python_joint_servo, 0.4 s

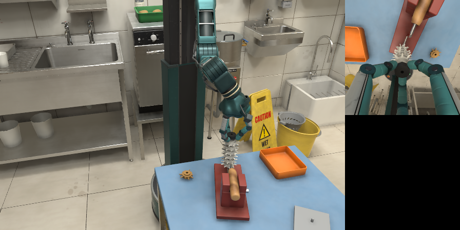R joints 24 38 70 39 -95 112, 594 -146 1030, -1 -1 -100, -61 -79 1, 25, tips 0 -21 152, 18 10 152, -17 10 152. Torso joints 830. Base. Camera 1275 -638 1591, -80 33 -50, 39 92 -2
arm.servo_j([0.415, 0.668, 1.219, 0.674, -1.657, 1.949])
arm.gripper.move(0.025)
arm.move_thumb(0.000, -0.021, 0.152)
arm.move_index(0.018, 0.010, 0.152)
arm.move_middle(-0.017, 0.010, 0.152)
torso.move(0.830)
base.move(0.000, 0.000, 0.000)

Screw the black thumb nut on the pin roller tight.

arm.servo_j([0.337, 0.524, 1.487, 0.257, -1.343, 2.770])
arm.gripper.move(0.010)
arm.move_thumb(0.000, -0.006, 0.145)
arm.move_index(-0.001, 0.000, 0.141)
arm.move_middle(0.001, 0.000, 0.141)
